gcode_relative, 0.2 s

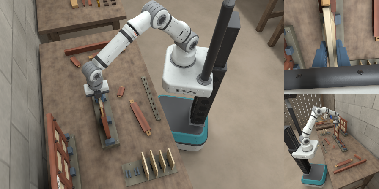R 464 462 284, 0 0 -100, -91 -42 0, 15. Base. Camera 138 1111 1334, 9 -56 -82, -99 -16 0

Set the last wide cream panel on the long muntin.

G91 G1 X0.2 Y0.0 Z-1.7 A0.0 B0.0 C0.0 S8.0
